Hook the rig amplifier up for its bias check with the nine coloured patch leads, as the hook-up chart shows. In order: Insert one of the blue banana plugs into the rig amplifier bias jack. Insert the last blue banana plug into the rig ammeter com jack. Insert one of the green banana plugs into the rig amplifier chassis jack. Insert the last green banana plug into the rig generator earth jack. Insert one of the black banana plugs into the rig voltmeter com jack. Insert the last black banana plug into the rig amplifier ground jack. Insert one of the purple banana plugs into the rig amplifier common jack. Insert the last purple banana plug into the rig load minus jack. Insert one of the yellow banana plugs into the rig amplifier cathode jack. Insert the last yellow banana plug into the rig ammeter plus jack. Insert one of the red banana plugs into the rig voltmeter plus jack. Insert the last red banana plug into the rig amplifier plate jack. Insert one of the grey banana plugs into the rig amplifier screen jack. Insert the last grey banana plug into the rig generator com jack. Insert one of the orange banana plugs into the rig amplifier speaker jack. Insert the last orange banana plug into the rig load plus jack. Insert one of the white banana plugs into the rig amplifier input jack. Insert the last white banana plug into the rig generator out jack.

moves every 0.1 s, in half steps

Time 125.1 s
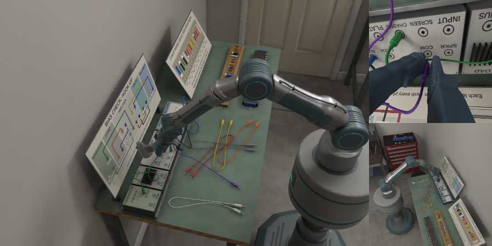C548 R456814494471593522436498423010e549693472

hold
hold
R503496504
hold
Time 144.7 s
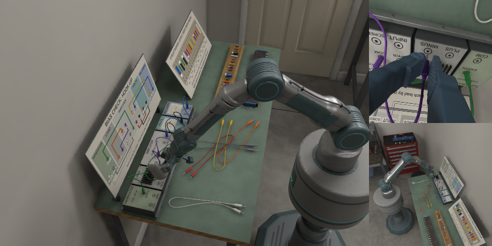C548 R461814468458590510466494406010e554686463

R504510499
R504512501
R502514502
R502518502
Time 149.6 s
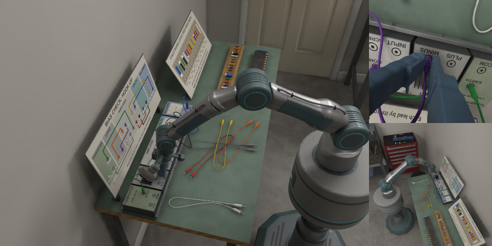C548 R460818469484599506466500406009e547697465

hold
R506498501500500498510
R506498501500500498507
hold
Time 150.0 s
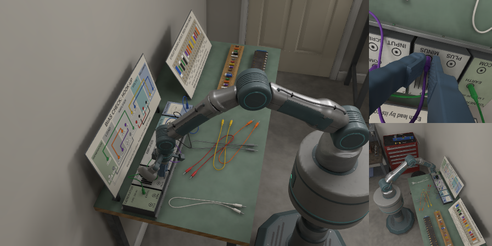C548 R460818469484599506466500406016e547697465

hold
R506488499
R512466496
R519438493502498500500
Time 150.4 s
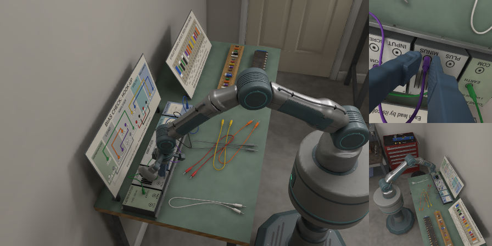C548 R460817468485599506466500406016e548695464

R528416488504494501500
R534414487508486499508
R538420486514476498500
R544434499519470493500
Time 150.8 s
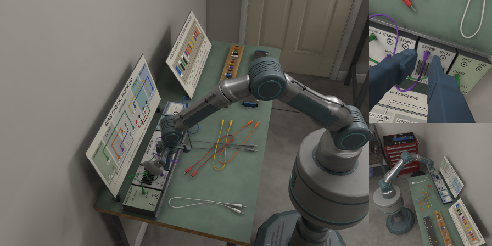C548 R467800466484598510475505403024e557683462

R553444514523468490500
R558460538524470486500
R561482555524472482500
R557500568523474480500
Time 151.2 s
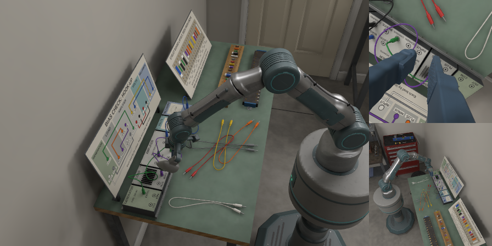C548 R478792471489597522498522403024e564675461

R556510574523476478500
R554512575525478476500
R554512573524478474500
R551512571522476474500
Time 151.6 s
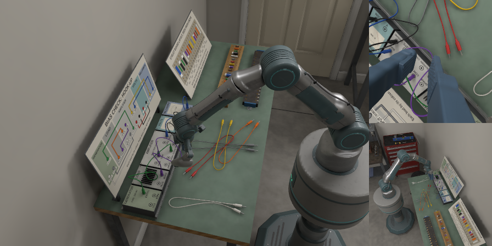C548 R487794484497594535516535408024e564675463

R554514573520476475500
R554514573520478475500
R551512571522480472500
R551512571520480473500
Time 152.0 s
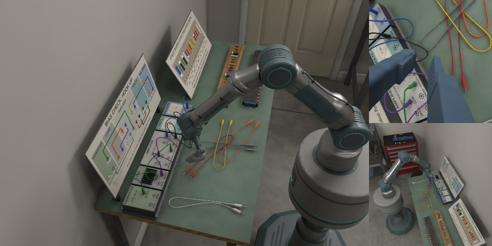C548 R497797499507587548537542418024e563676466

R551512571520478471500
R553512571518478471500
R551512571517480469500
R551512571517480469500
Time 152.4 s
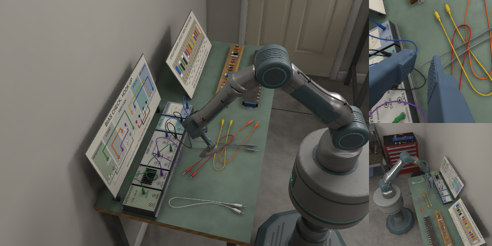C548 R507800513515578560558542431024e560679470

R551512571516480469500
R551512571515482467500
R551510571515482467500
R551512571513482468500
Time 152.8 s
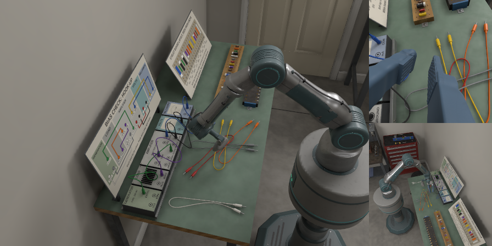C548 R517803528522567571575534444024e557683475

R552512573513482466500
R552516573511484466508
R551520571511484464500
R546530564509482464500
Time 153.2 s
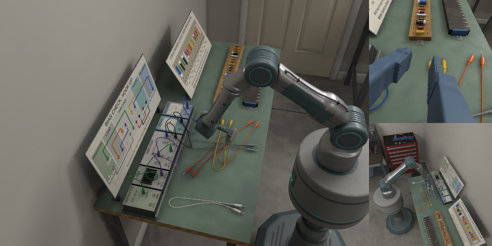C548 R528807544528554579589516458032e554688482

R538542553507482465500
R526554538505480467500
R514560522505478469500
R505558509504480473500
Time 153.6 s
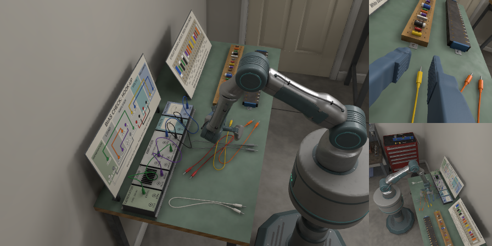C548 R533817553528544585596495471032e548700488

R503550504503486479500
R502532502502490490500
R502516500
R502502500500498500500
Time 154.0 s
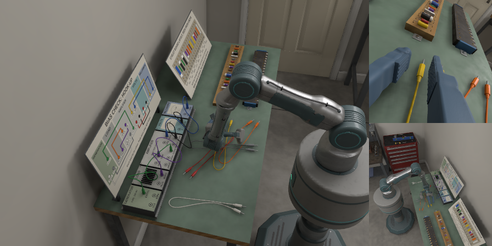C548 R534825553526540588597486478032e544709489

hold
hold
R503506506498502500487
R503514510498502500486
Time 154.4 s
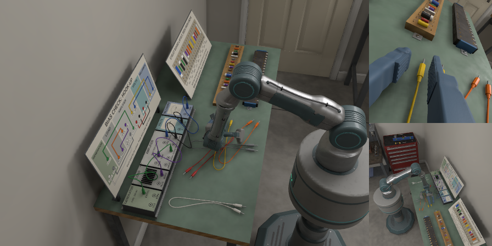C548 R534826554526540588596486478029e544709489

R506520511
R505520507
R501514504
R498510502500500500497
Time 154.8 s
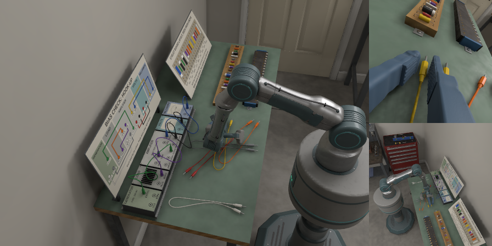C548 R534830556527541587596485477015e543713491

R498506500
R500506500
hold
R502504500500498500500
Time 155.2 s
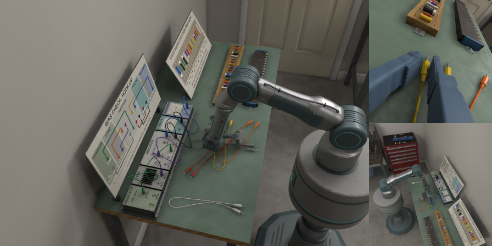C548 R534831556527540588596486477014e543714491

R502504500500498500486
hold
hold
hold
hold
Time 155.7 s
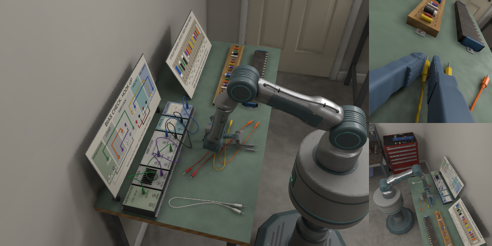C548 R533831556526540588597486478010e543714491

hold
R504478497498504502500
R504448497501508504500
R499412496504516512500
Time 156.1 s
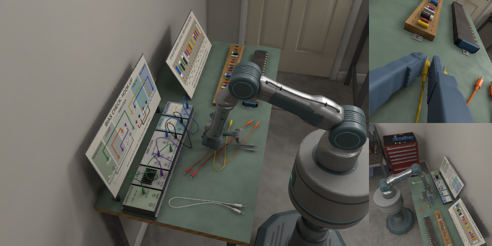C548 R533825556528540587596488475010e544710491

R498396488505522517500
R496386476505526519500
R497388464505526519500
R495392454503524520500
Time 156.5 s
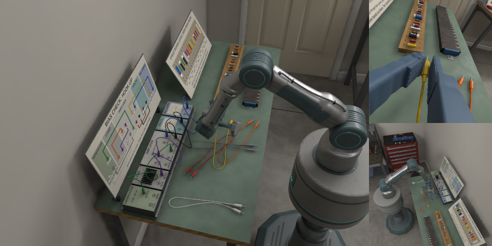C548 R532803550537542583591502459010e552694486

R496394450501524520500
R496396446499524520500
R498396446497524523500
R496396446496522525500
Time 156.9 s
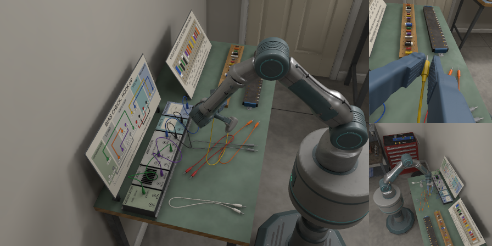C548 R531782540542550576582515445010e562679479

R496396448494522525500
R496396450492522528500
R498396450490522528500
R498396450486522530500
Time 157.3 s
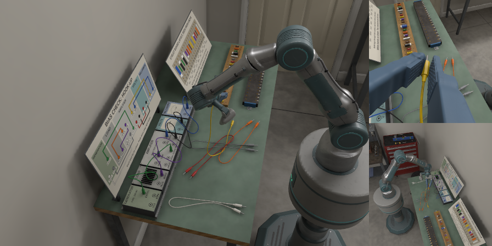C548 R530762529542562566569526433010e576665474

R498396450484522531500
R498396450484520531500
R501398451484518531500
R501398451483518531500
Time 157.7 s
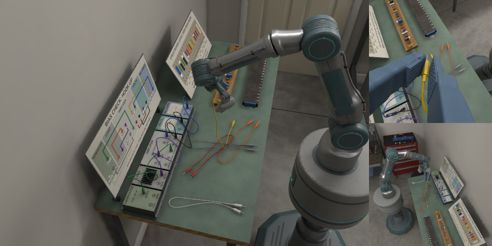C548 R529741519534577554553531421010e592656471

R501396453481518531500
R501396453478516530500
R503398453478514530500
R503398451478512530500
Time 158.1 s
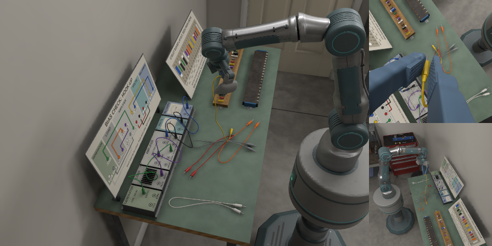C548 R529721509521590538538529412010e607650469

R503396451477510532500
R505394451474508530500
R505394451474506530500
R504394449474504530500
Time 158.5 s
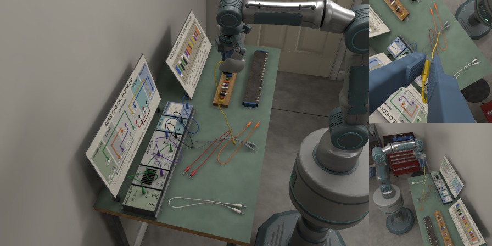C548 R529700499502598521528520406010e619647467

R504394449476502530500
R506394448476500528500
R504394449474498528500
R504394449474496526500
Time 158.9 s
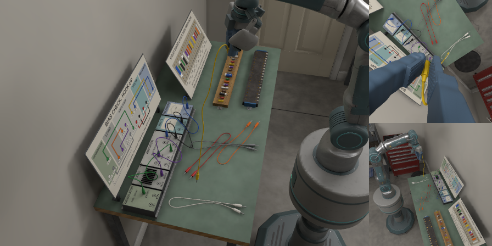C548 R530678489482598504525508404010e627646466

R504394449476494526500
R504394447478492526500
R506400448478490526500
R505418457481490521500
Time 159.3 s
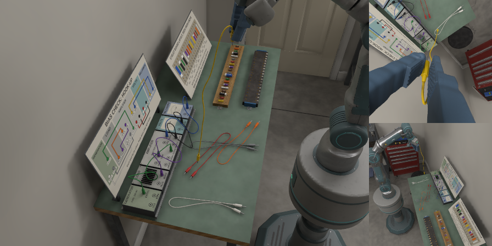C548 R530658478466593487530498405010e630646465

R503438469486492516500
R502466484
hold
hold
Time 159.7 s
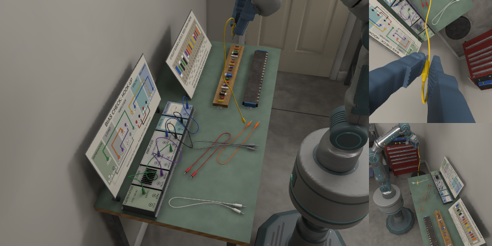C548 R530652475462591483533496406010e631646465

hold
hold
hold
hold
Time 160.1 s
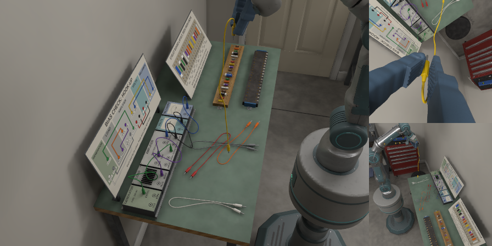C548 R530652475462591483533496406010e631646465

R504498497
hold
hold
hold
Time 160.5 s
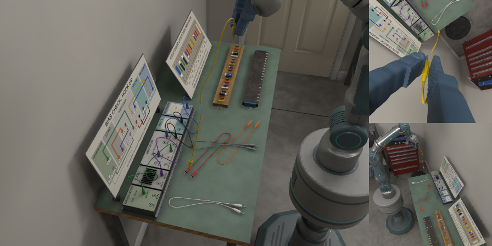C548 R530652475462591483533496406010e631646465

hold
hold
hold
hold
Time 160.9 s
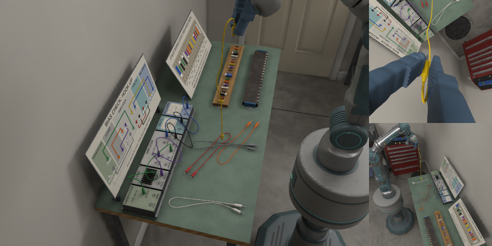C548 R530652475462591483533496406010e631646465

hold
hold
hold
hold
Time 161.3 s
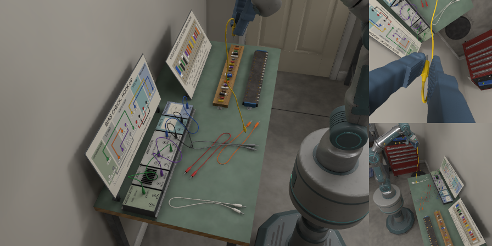C548 R530652475462591483533496406010e631646465

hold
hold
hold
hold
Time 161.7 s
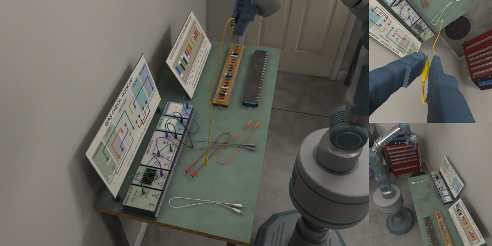C548 R530652475462591483533496406010e631646465

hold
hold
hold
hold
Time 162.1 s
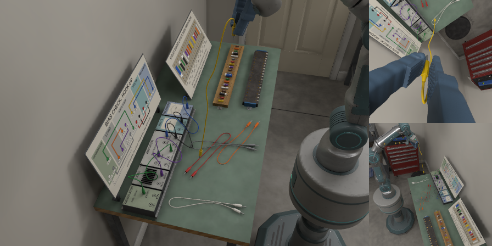C548 R530652475462591483533496406010e631646465

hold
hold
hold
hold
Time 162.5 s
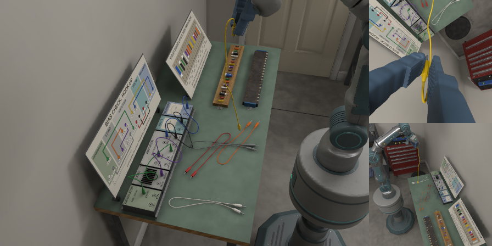C548 R530652475462591483533496406010e631646465

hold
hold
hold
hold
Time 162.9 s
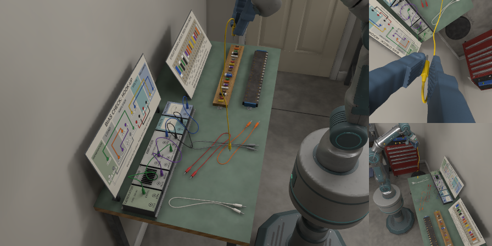C548 R530652475462591483533496406010e631646465

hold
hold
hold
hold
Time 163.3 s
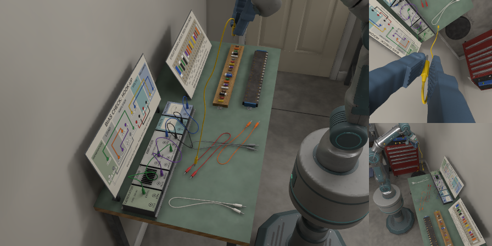C548 R530652475462591483533496406010e631646465

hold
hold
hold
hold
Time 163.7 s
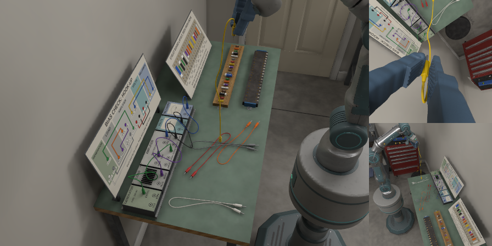C548 R530652475462591483533496406010e631646465

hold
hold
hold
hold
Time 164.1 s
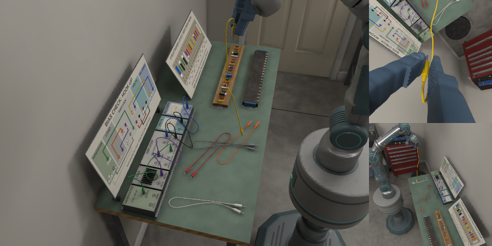C548 R530652475462591483533496406010e631646465

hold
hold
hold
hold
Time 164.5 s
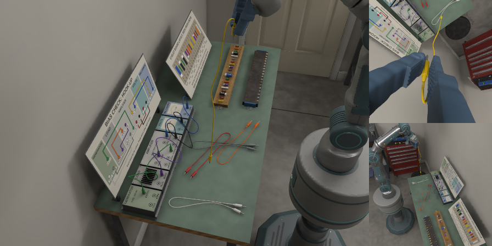C548 R530652475462591483533496406010e631646465

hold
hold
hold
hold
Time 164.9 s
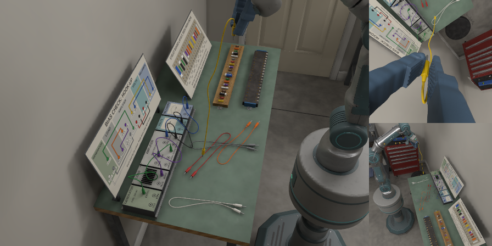C548 R530652475462591483533496406010e631646465

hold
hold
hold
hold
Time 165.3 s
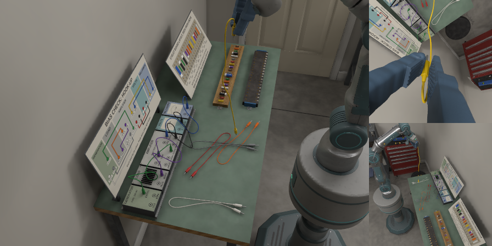C548 R530652475462591483533496406010e631646465

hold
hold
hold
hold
